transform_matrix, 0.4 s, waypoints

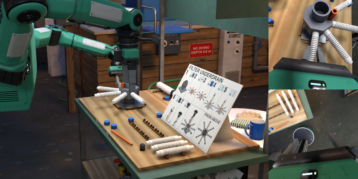R 460 -350 355, 0 0 -100, 0 -100 0, 110. L 585 529 92, 10 -57 -82, -98 -18 1, 22. Base. Camera 232 -1577 698, 19 94 -28, 98 -20 -1
right matrix: 1.000 0.000 -0.002 0.460 0.000 -1.000 0.001 -0.350 -0.002 -0.001 -1.000 0.355; gripper: 0.110
left matrix: 0.151 -0.984 0.096 0.585 -0.805 -0.179 -0.566 0.529 0.574 0.008 -0.819 0.092; gripper: 0.022
base: 0.000 0.000 0.000

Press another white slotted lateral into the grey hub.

right matrix: 1.000 0.000 -0.002 0.459 0.000 -1.000 0.000 -0.349 -0.002 0.000 -1.000 0.355
left matrix: 0.150 -0.984 0.095 0.585 -0.804 -0.178 -0.567 0.525 0.575 0.009 -0.818 0.091; gripper: 0.038
base: 0.000 0.000 0.002
